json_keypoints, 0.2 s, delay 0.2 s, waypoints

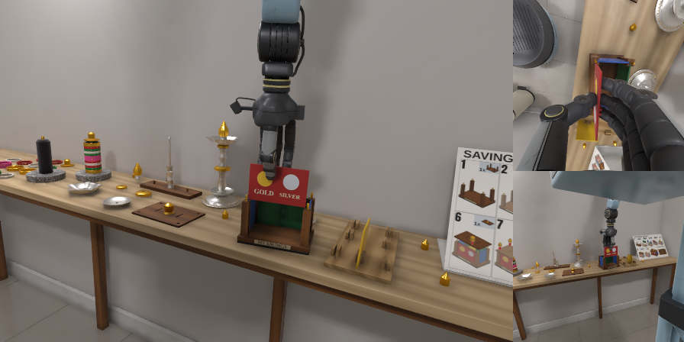R 594 -309 196, 10 -1 -99, 98 -18 10, 0, tips 0 -13 176, 30 9 177, 0 9 178, -30 9 178. Base. Camera -143 -328 363, 97 7 -23, 9 -99 6
{"arm": {"points": [581.7, -307.5, 315.8, 584.2, -307.4, 195.4, 603.7, -310.9, 197.4], "thumb": [0.0, -12.7, 175.5], "index": [30.3, 9.1, 177.5], "middle": [0.0, 8.9, 178.0], "ring": [-30.3, 9.2, 178.0]}, "base": [0.0, 0.0, 0.000]}

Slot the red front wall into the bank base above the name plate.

{"arm": {"points": [583.1, -307.2, 264.8, 583.7, -307.6, 144.4, 603.3, -311.0, 146.2], "thumb": [0.0, 5.1, 167.0], "index": [30.3, 1.1, 173.5], "middle": [0.0, -2.1, 173.0], "ring": [-30.3, -1.8, 173.0]}}
